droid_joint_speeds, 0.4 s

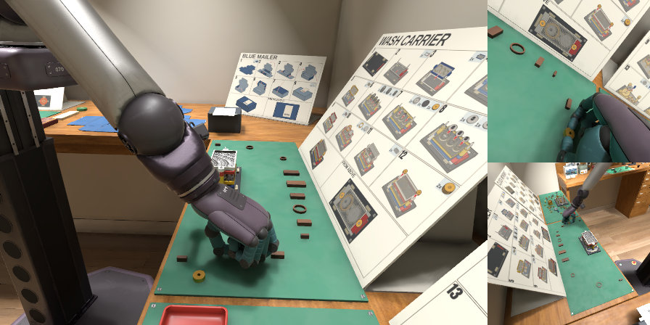R joints 50 75 30 79 -9 4 -43, 617 -229 885, 0 0 -100, 100 9 0, 3, tips 18 33 106, 18 60 108, 7 44 68, -10 40 60, -21 39 55. Torso joints 855. Base. Camera 690 -547 1186, -21 89 -39, 97 24 3

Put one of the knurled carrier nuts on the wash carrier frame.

[0.00, -0.03, 0.00, 0.02, 0.00, 0.01, 0.01, 1.00, -0.002, 0.002, 0.002, 0.000, 0.000, 0.000, 0.000, 0.000, -0.004, 0.000, 0.002, -0.003, 0.000, 0.002, -0.003, 0.000, 0.000, 0.000, 0.000]
